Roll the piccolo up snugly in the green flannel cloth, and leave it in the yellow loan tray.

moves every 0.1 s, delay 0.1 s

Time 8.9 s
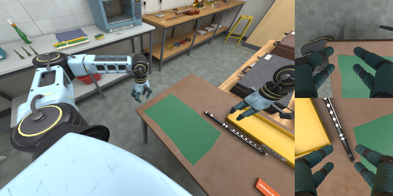C552 R610600307500600500408500461034t519476631i519526630m481526630r481474630e615541231 L492613342500600499579500562030t519523630i519477630m481477630r481523631e418552325

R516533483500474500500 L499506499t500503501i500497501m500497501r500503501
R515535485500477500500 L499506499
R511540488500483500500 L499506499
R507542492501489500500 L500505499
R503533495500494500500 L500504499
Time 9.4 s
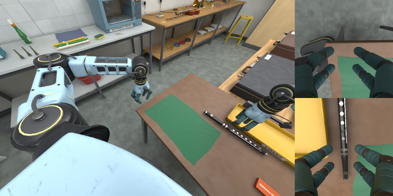C552 R616614302500600500424500435037t519473631i519527631m481527631r481473631e618547226 L492616342500600500579500562034t519525631i519475631m481475631r481525631e418552325

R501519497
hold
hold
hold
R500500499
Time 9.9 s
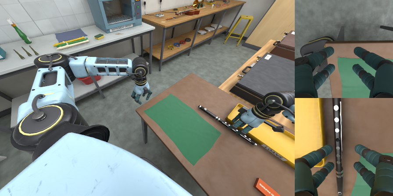C552 R617621301500600500426500432037t519473631i519527631m481527631r481473631e618550226 L492617342500600500579500562034t519525631i519475631m481475631r481525631e418553325

hold
hold
R492501515
R484502531
R477505543
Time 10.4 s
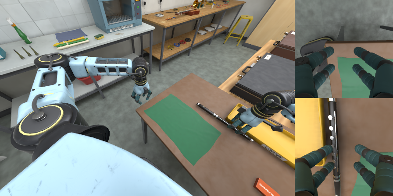C552 R616621303500600500426500432037t519473631i519527631m481527631r481473631e617551227 L492617342500600500579500562034t519525631i519475631m481475631r481525631e418553325

R475508546
R478514538
R482521528
R488526517
R493527509
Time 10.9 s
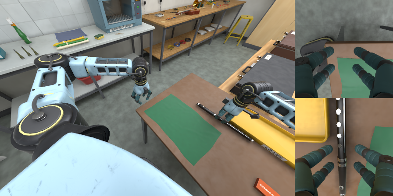C552 R608626318500600499426499432037t519473631i519527631m481527631r481473631e609554242 L492617342500600500579500562034t519525631i519475631m481475631r481525631e418553325

R496520504
R498512501 L500499499
hold
Rt500505500i500494500m500494500r500506500
hold
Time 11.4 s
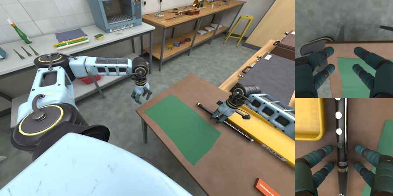C552 R606633320500600500426500432037t519473631i519527631m481527631r481473631e606558245 L492617342500600500579500562034t519525631i519475631m481475631r481525631e418553325

Rt500505500
Rt500505500i500494500m500494500r500506500
Rt500505500i500494500m500494500r500506500
Rt500505500i500494500m500494500r500506500
Rt500501500i500498499m500498499r500502499
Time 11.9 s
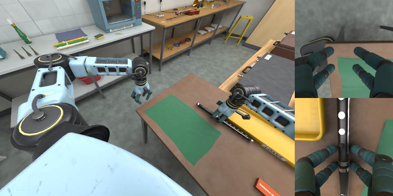C552 R606633320500600500426500432022t519481631i519519632m481519632r481480632e606558245 L492617342500600500579500562034t519525631i519475631m481475631r481525631e418553325

Rt500508497i500487495m500487495r500514495
Rt500516493i500475488m500475488r500525488
Rt500521490i500468483m500468483r500532483
hold
hold
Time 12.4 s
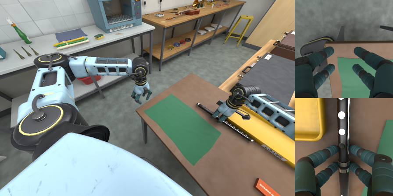C552 R606633320500600500426500432018t519483630i519517631m481517631r481483631e606558245 L492617342500600499579500562034t519525631i519475631m481475631r481525631e418553325

Rt500518492m500470484
R500498498
hold
R500497497
hold
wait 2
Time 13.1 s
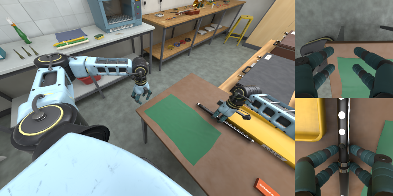C552 R606633319500600500426500432018t519483630i519517631m481517631r481483631e606558245 L492617342500600500579500562034t519525631i519475631m481475631r481525631e418553325

hold
R495481499e501488500
R488465498500501500500
R476457496
R463461495500502500500
R450472494
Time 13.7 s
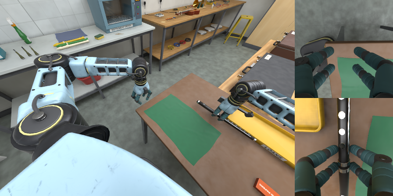C552 R602624319500600500426500433018t519483630i519517631m481517631r481483631e607553244 L492617342500600499579500562034t519525631i519475631m481475631r481525631e418553325

R439481493500502500500
R432488492500502500500
R429492491500502500500
R428496491500502500500
R428501492500502501500
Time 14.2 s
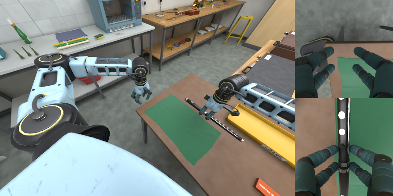C552 R578617317501600501424501435018t519483630i519517631m481517631r481483631e606549245 L492617342500600499579500562034t519525631i519475631m481475631r481525631e418553325

R428507492500503501500
R429512492
R432516492500502501500
R436518492500502501500
R447522493
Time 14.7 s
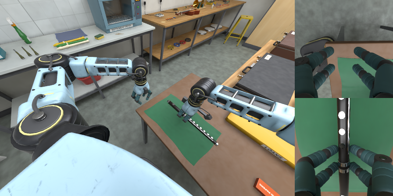C552 R551621314500600501422501437018t519483630i519517631m481517631r481483631e598550254 L492617342500600499579500562034t519525631i519475631m481475631r481525631e418553325

R461524494
R476525496
R487524497500500500500t500514495i500476489m500476489r500523490
R494517498t500505498i500491497m500492497r500508497
Rt500499500i500501500m500501500r500499500
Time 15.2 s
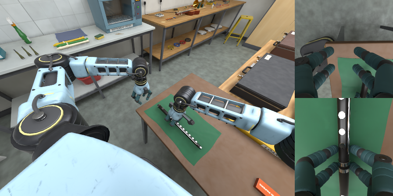C552 R538631312500600500421500438018t519483630i519517631m481517631r481483631e591555259 L493617342500600500579500562034t519525631i519475631m481475631r481525631e419553325

Rt500497500i500503500m500503500r500497500
Rt500496500i500505500m500505500r500495500
Rt500494500i500506500m500506500r500494500
Rt500494501i500506500m500506500r500494500
Rt500497501i500503500m500503500r500497500
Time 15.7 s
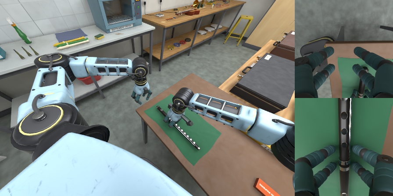C552 R538632312500600500421500438030t519477630i519523631m481523631r481477631e590557260 L493617342500600500579500562034t519525631i519475631m481475631r481525631e419553325

hold
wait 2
R500500499
hold
R501501499
hold
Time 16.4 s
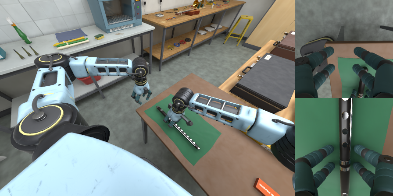C552 R538632312500600500421500438034t519475631i519526631m481525631r481475631e590557260 L493617342500600500579500562034t519525631i519475631m481475631r481525631e419553325

hold
hold
R500487497 L510503489
R501476493e507485497 L519507479
R505472483e515480492 L528510471e522507512
R509477471e521483486 L531512468e529505514
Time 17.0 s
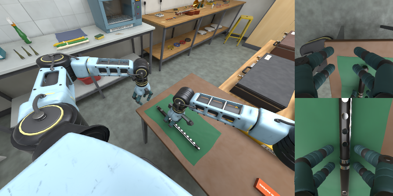C552 R538630312500600501421500438034t519475631i519526631m481525631r481475631e591555259 L495618340500600500578500562034t519525631i519475631m481475631r481525631e420553326

R514486457 L532512467e530507513
R517494445 L531513467e532508512
R520499437 L529514469e531509511
R520502434 L526515472
R520504436 L521516478
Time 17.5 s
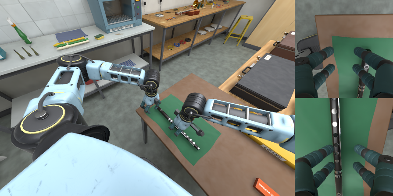C552 R543625297500600501421501438034t519475631i519526631m481525631r481475631e602550251 L507623328500600500579500562034t519525631i519475631m481475631r481525631e431557331

R518507441 L515518484
R514514453 L509520489
R509520468 L505520493
R504524481 L502518497
R502523491499499500500 L501515499
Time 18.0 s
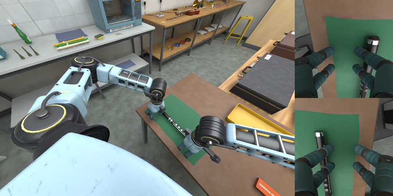C552 R550628277500600501421501438034t519475631i519525631m481525631r481475631e612550238 L512630322500600500578500562034t519525631i519475631m481475631r481525631e438560333

R500516496
L499505499
hold
hold
hold
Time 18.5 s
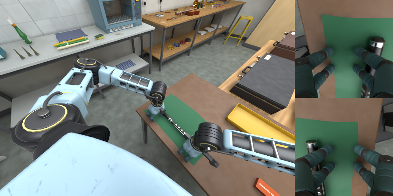C552 R550633275500600500422500438034t519474631i519525631m481525631r481475631e612553238 L513633322500600500579500562034t519525631i519475631m481475631r481525631e440561333

Rt500501500 L500502499
R501502499t500505500i500496500m500495500r500505500 Lt500495500i500504500m500505500r500495500
hold
Rt500505500
R500502499t500505500i500496500m500495500r500505500 Lt500495500i500504500m500505500r500495500
Rt500505500i500496500m500495500r500505500 Li500504500m500505500r500495500
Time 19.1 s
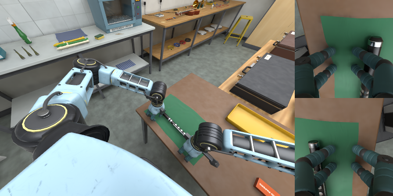C552 R550633275500600500422500438027t519479631i519522631m481521631r481478631e612553238 L513633322500600500579500562027t519521631i519478631m481479631r481521631e439561333

Rt500505500m500495500 Lt500496500m500505500
Rt500505500i500496500m500495500r500505500 Lt500496500i500504500m500505500r500495500
Rt500505500i500496501m500495500r500505500 Lt500496500m500505500r500495500
Rt500505500m500495500 Lt500496500i500503501m500505500
Rt500504500i500496500m500495500r500505500 Lt500496500i500499501m500505500r500495500
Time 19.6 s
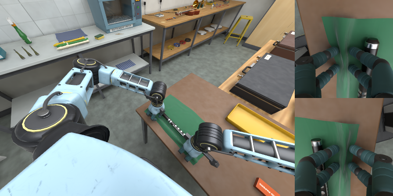C552 R550633275500600500422500438015t519485631i519517631m481515631r481485631e612553238 L513633322500600500579500562016t519516631i519483630m481485631r481515631e439561333

Rt500505500i500496500m500495500r500505500 L499502500t500496500m500505500
Rt500505500i500496500m500495500 Lt500496500m500505500r500495500
Ri500496500m500495500r500505500 Lt500496500m500505500r500495500
Rt500504500i500496500m500495500r500505500 Lt500496500m500505500
Rt500504500i500496500m500495500 Lt500496500m500505500r500495500
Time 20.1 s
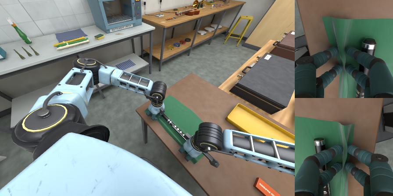C552 R550633275500600500422500438003t519492631i519511631m481508631r481490631e612553238 L513633322500600500579500562011t519510631i519483631m481491631r481510631e439561333

Rt500504500m500495500r500505500 Lt500496500m500505500r500495500
Rt500505500i500496501m500494500r500505500 L499502500t500496500m500506500r500495500
Rt500505500m500493499r500504500 Lt500496500i500498500m500507499r500499499
Rt500501500i500494500m500498499r500501499 Lt500496500r500499499
Rt500508496i500489495m500487494r500512494 Lt500495500m500503499
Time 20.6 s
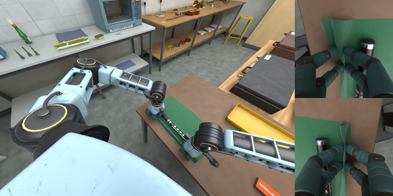C552 R550633275500600501422500437000t519494632i519510632m481507633r481491633e613553238 L513633322500600499579500562006t519505631i519482631m481493632r481509632e439561333

Rt500520488i500472483m500470481r500530482 Lt500495497i500510497m500512494r500488495
Rt500530479i500460468m500458466r500542467 Lt500485490i500528487m500529482r500471483
Rt500533476i500456463m500455460r500545461 Lt500477482i500541474m500541466r500458468
Rr500545461 Lt500474480i500541469m500544460r500455462
Ri500457463 Li500541470
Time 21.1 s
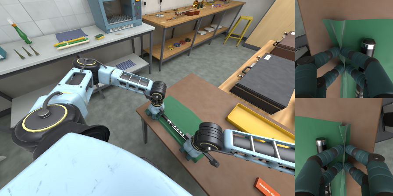C552 R550633275500600500422500438000t519494632i519509632m481506632r481492632e612553238 L513633322500600499579500562000t519501629i519486630m481494632r481509632e439561333

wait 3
R502497501 L501496501
R504491503 L504490503
R508484506 L508484507
R512480509 L512480509
R517482512e504485492 L517481512
R522485515e504487492 L522484516
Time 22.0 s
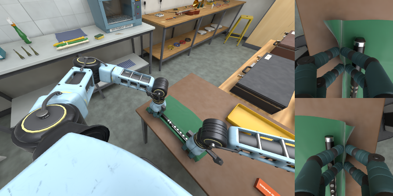C552 R553628276500600500422500438000t519494632i519509632m481506632r481492632e613551236 L515629324500600499578500562000t519501629i519486630m481494632r481509632e440560333

R525490518e504492492 L526490519
R527495520e503498494 L528495521
R524499518e503500494 L526499520
R521503515e501500498 L522502517
R516504511e501503498 L516504512
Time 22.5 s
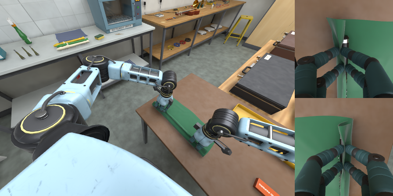C552 R562626284500600500422500438000t519494632i519509632m481506632r481492632e614548233 L525626332500600499579501562000t519501629i519486630m481494632r481509632e449559335

R512503508e499502501 L511503508
R507503505 L506502504
L503501502
hold
hold
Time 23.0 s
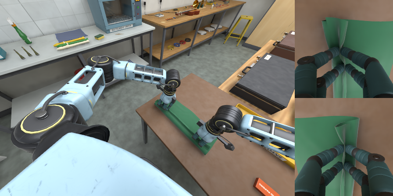C552 R566627287500600500422500438000t519494632i519509632m481506632r481492632e615548233 L529627335500600499579500562000t519501629i519486630m481494632r481509632e453559335

hold
hold
R500503499t500529480i500460468m500459465r500541467 L499501499t500477483i500538474m500541465r500458467
R500503500501500499500t500515490i500475485m500476483r500525484 L499502499501500499500t500491493i500525488m500524484r500474484
R501503500505500494500t500497498i500498497m500500496r500502497 L500502500505500494500t500508500i500506499m500500497r500498497
R502503500509500488500t500491500i500507500m500510499r500492500 L501501501509500489500t500514501i500498501m500490499r500507499
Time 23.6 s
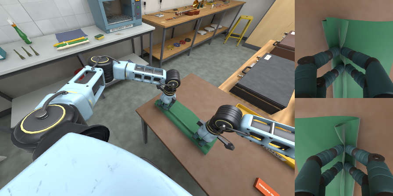C552 R566627287500600500422501438000t519493631i519508631m481507632r481492632e615548233 L529627335501600500579499562000t519502629i519487630m481494632r481509632e453560335

R502501500513500484500t500490500i500509500m500511499r500490500 L501500501513500484500t500515502i500495501m500488499r500508499
R501499501515500482500i500511501m500512500r500490500 L501499501514500481500i500492502m500488500r500509500
R500499500515500481500t500497500i500510501m500510501r500495500 L500500500515500480500t500504501i500493503m500491501r500504501
R499499500515500480500i500509502m500509502r500499500 L499500499515500480500t500500501i500493503m500493502r500501501
R498500499516501480500t500501500r500501500 L499500498515500480500m500493502
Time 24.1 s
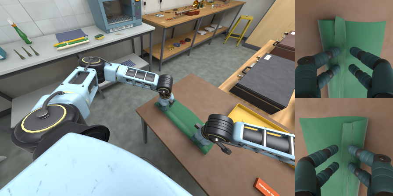C552 R568627288521596517425527440016t519483631i519515630m481515629r481483631e613547236 L530627336521596517575473560015t519518631i519486630m481485630r481517631e445560334

R497501498516500480500i500507502e485500524 L498501497515500480500t500499500i500493502r500499500
R497502498516500480500i500506502 L498501497515500480500
R498502498515500481500 L498502497515500480500m500494502
R498503499514500483500i500507503m500507503 L499502498513501482500i500493502e479508491
R499503499512500486500i500507503 L501502496511501485500e482514490
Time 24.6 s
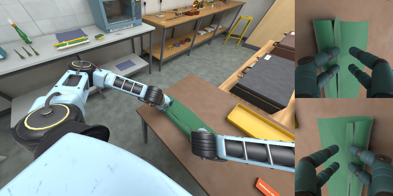C552 R568625288545582535436557449015t519484631i519515630m481515630r481484631e608546244 L530626336544582536564443551015t519516631i519486630m481485630r481516631e434563332

R499503499510500488500 L503502494508502487500i500492503m500493503e479534481
R503503502508500490500 L503503500507500490500e480547475
R511504509506500493500i500509503m500509503 L509505509506499493500i500492503m500492503
R521506517i500509504m500509504 L517506518i500491502
R528507522 L525507524
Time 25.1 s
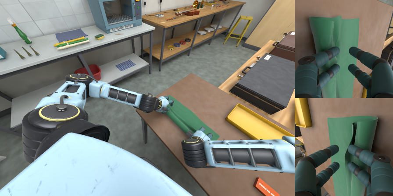C552 R570626290556570544445571457014t519484631i519515630m481515630r481484631e603549251 L533626337556570543555429544015t519516631i519485631m481485631r481516631e428574325

R532508525i500510503m500510503 L530508526
R534509526e507494491 L532509527
R530505522i500511502e506493492 L528508524
R520496515m500510502 L520507517
R506488504m500509502 Li500493501
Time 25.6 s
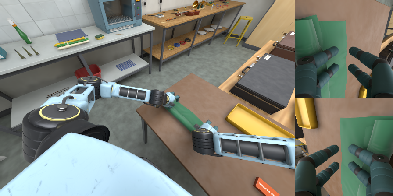C552 R581626299556570544445571457017t519484631i519517632m481517632r481484631e607546247 L544627346556570544555429544018t519516631i519482632m481482632r481516631e437579327

R490484491m500506501
R477484482i500499499m500499499 Li500496500m500497500
R472492478i500494498m500494498 Li500497500m500498500
R475501480i500492498m500493498 L499502500i500498500m500499500
R484510488m500494498 L499494500i500499500m500500499
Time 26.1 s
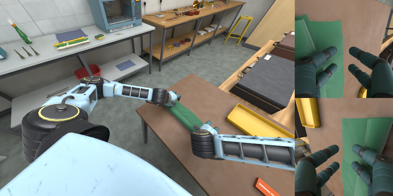C552 R576622295556569545445572457021t519484631i519521632m481521632r481484631e606544246 L545627347555571544556429544020t519516631i519480632m481480632r481516631e439579327

R493514495 L494487497m500501499
L485482488i500500499m500502499
L475483480i500503499m500503499
Rm500502501 L471492476i500504499m500503499
Ri500504501m500504502 L475501480
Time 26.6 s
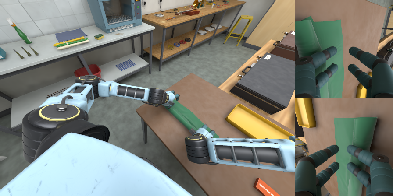C552 R573625292556569545445572457012t519484631i519513630m481513630r481484631e604547249 L540622344556570545554428543019t519516631i519481631m481482631r481516631e435578326

Ri500505501 L485510487m500502500
R506503504m500505502 L499514498
R518504513i500506502m500506502e504494495 L516513511i500501500
R531506522i500507502 L530510522
R539507529m500507502 L538508529
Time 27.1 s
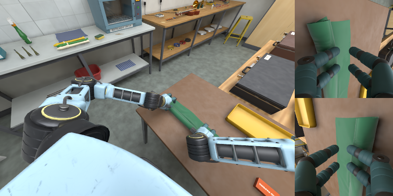C552 R575625295556569545446572457012t519484631i519513630m481513630r481484631e605547248 L538625342557569545554428543014t519516631i519486630m481486630r481516631e431578325

R544507532i500508502m500508503 L542508532m500497501
R545508534i500509503m500509503 L544508534i500494502m500495501
R540505530i500510503m500509503e506496492 L539504530i500493502m500494502e538502506
R527495520m500509502 L526494521i500492502m500493502
R510486507i500508502m500506501 L508485507m500494502
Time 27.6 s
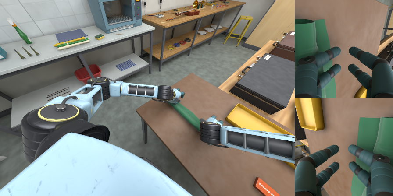C552 R590627307556570544445571457016t519484631i519517632m481518632r481484631e608544244 L553627354556570544555429544014t519516631i519486631m481486631r481516631e446581328

R490482491m500503500 L488481491i500495501m500496501
R474482479i500498499m500497499 L473482479i500499500m500500499
R467490473i500495498m500495498 L467490473i500502499m500502499
R471500476i500494498m500495498 L471500476i500503499
R483511486m500496499e492508511 L483510486
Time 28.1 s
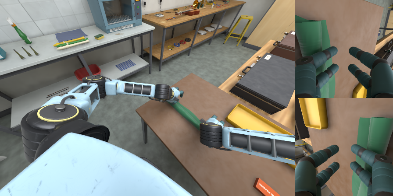C552 R585622302556569545445572457019t519484631i519519632m481519632r481484631e609541243 L548622350556569545554428543019t519516631i519482631m481482631r481516631e442578328

R493514494 L493514494
R499512498 L499512498m500501500
R500506499
hold
Rm500503501 Li500498501m500498501
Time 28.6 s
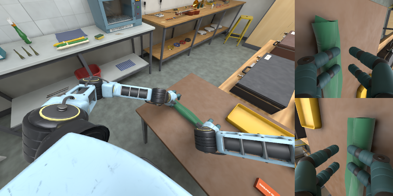C552 R582625300556569545446572457013t519484631i519513630m481514630r481484631e607543245 L545625347556569545554428543014t519516631i519486630m481486630r481516631e438579327

Ri500504502 Li500497502m500497501
Ri500505502m500504501 Li500496502m500496501
Ri500506502m500505501 Li500495502
Lm500495502
Ri500507502m500506501 Li500494502m500494502
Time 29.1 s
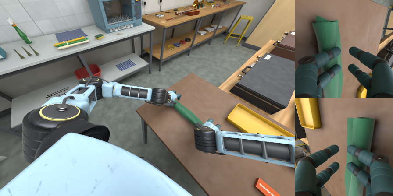C552 R582625300556569545445572457012t519484631i519513630m481513630r481484631e607544246 L545625347556569545554428543013t519516631i519487630m481487630r481516631e438580327

Ri500508502m500506502 Li500493502
Rm500506502 Li500493502m500494502
Ri500509503m500507502 L500501499i500493502m500493502
R500498499m500507502 L499498499i500492502
R499494498i500509503 L499494499m500493502
R501490500m500507502 L501490500i500492502m500493502
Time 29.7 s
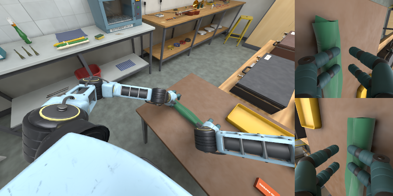C552 R582625300556569545445572457014t519484631i519514631m481515630r481484631e607543246 L545625347556569545554428543015t519516631i519485631m481485631r481516631e438579327

R504488502i500508502 L504488502
R505491503m500502501 L505491503i500496501m500498500
R505498503i500498499m500497499 L505497503i500502499m500503499e506496503
R504507502i500495498m500496499 L504506502i500505499m500504499
R505513503i500494498m500496499 L505513503m500504499
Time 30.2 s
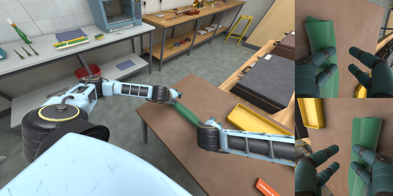C552 R583621300556569545445572457022t519484631i519522633m481520632r481484631e607541244 L546622348556569545554428543022t519516631i519478633m481480632r481516631e438578327

R515513511 L514513510i500504499
R526510520 L526511519
R536508527i500499500e504500495 L536507527
R542508531 L541507531
R544507533 L543507533
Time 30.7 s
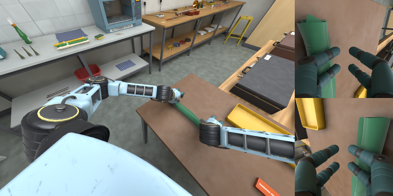C552 R590626306556569545445572457014t519484631i519514630m481515631r481484631e608544244 L553626353556569545555428543014t519516631i519486630m481486631r481516631e446580328

R543506532500500500500i500503501 L542507532i500497501m500497501
R533497524496500504500 L531505524
R520487515492500510500t500495500i500509501m500508500r500496500 L518504515i500496501
R504479510489500515500t500483500i500522500m500521500r500484500e502482493 Lm500498500
R488478508487500518500t500483500i500519500m500518500r500483500 Li500499500m500499500
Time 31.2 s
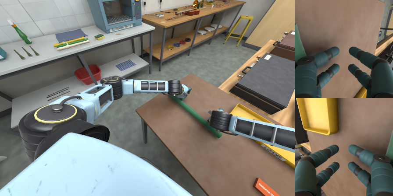C552 R603627316553574541442568454017t519483631i519517631m481517631r481483631e609543241 L566629364556570544555429544016t519516631i519484631m481484631r481516631e460580328

R473480512486500519500i500513500 Li500501500m500501500
R461484518486499520500 Lm500501500
R451489523485499520500i500501500m500502500
R445494525485499520500
R444498525485500520500 L500500499
